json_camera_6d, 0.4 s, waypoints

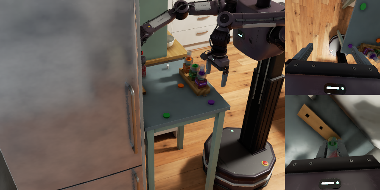R -41 -135 2026, -1 86 51, -92 -21 33, 28. L 347 -82 1521, 3 80 60, -42 -54 73, 110. Base. Camera 2058, -3 -80 -60
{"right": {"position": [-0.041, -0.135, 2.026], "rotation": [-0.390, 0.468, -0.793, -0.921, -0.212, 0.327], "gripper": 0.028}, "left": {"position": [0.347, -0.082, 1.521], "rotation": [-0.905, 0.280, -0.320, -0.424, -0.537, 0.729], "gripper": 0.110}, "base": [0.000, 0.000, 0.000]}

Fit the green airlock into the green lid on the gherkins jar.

{"right": {"position": [-0.002, -0.189, 1.985], "rotation": [-0.243, 0.494, -0.835, -0.970, -0.122, 0.210], "gripper": 0.000}, "left": {"position": [0.347, -0.082, 1.521], "rotation": [-0.905, 0.280, -0.320, -0.424, -0.537, 0.729], "gripper": 0.110}, "base": [0.000, 0.000, 0.000]}
